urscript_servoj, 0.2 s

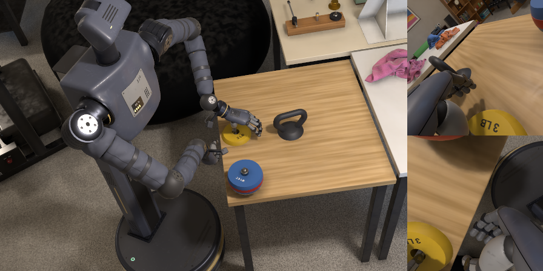R joints 46 -4 -120 78 39 -33 -171, 234 225 15, -17 91 -38, 11 -36 -93, 34, tips 15 22 124, 21 71 125, 4 71 125, -13 72 122, -27 74 109. L joints -16 58 -49 109 -41 -51 107, 332 328 29, 24 6 -97, -95 -18 -25, 95, tips 11 11 122, 21 -99 126, 4 -99 126, -12 -99 122, -28 -100 105. Torso joints 810. Base. Camera 974 -872 1640, -38 53 -76, 89 44 -14
servoj([0.8095, -0.0763, -2.0986, 1.3685, 0.6875, -0.5701, -2.9908]) # right
rq_move(165) # right
set_thumb([0.015, 0.022, 0.124]) # right
set_index([0.021, 0.071, 0.125]) # right
set_middle([0.004, 0.071, 0.125]) # right
set_ring([-0.013, 0.072, 0.122]) # right
set_little([-0.027, 0.074, 0.109]) # right
servoj([-0.2747, 1.0205, -0.8484, 1.9052, -0.7214, -0.8878, 1.8669]) # left
rq_move(2) # left
set_thumb([0.011, 0.011, 0.122]) # left
set_index([0.021, -0.099, 0.126]) # left
set_middle([0.004, -0.099, 0.126]) # left
set_ring([-0.012, -0.099, 0.122]) # left
set_little([-0.028, -0.100, 0.105]) # left
set_torso([0.810])
set_base([0.000, 0.000, 0.0000])

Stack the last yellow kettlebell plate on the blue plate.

servoj([0.8091, -0.0743, -2.0980, 1.3713, 0.6841, -0.5710, -2.9890]) # right
rq_move(164) # right
set_index([0.021, 0.070, 0.125]) # right
set_ring([-0.013, 0.071, 0.121]) # right
servoj([-0.3077, 0.9738, -0.8701, 1.9466, -0.7618, -0.9376, 1.8399]) # left
rq_move(0) # left
set_thumb([0.021, 0.016, 0.121]) # left
set_index([0.021, -0.100, 0.125]) # left
set_middle([0.004, -0.100, 0.126]) # left
set_base([0.000, 0.000, 0.0002])
